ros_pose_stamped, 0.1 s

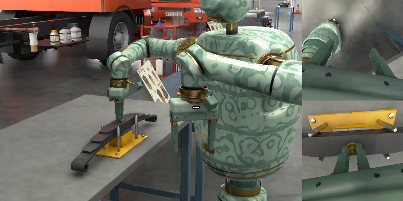R 324 -365 120, 1 0 -100, 65 76 0, 16. L 407 292 228, -1 -1 -100, 95 -31 -1, 79. Base. Camera 988 1192 619, -44 -86 -25, -89 46 0
right_pose: {position: {x: 0.3239, y: -0.3651, z: 0.1203}, orientation: {x: 0.346, y: 0.938, z: 0.000, w: 0.006}}
right_gripper: {position: 0.0162}
left_pose: {position: {x: 0.4066, y: 0.2915, z: 0.2277}, orientation: {x: -0.810, y: -0.587, z: 0.008, w: 0.001}}
left_gripper: {position: 0.0792}
base: {forward: 0.0000, left: 0.0000, turn_left: 0.000}

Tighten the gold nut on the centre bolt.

right_pose: {position: {x: 0.3242, y: -0.3651, z: 0.1199}, orientation: {x: 0.568, y: 0.823, z: 0.003, w: 0.006}}
right_gripper: {position: 0.0002}
left_pose: {position: {x: 0.4069, y: 0.2916, z: 0.2275}, orientation: {x: -0.810, y: -0.587, z: 0.008, w: 0.002}}
base: {forward: 0.0000, left: 0.0001, turn_left: 0.000}
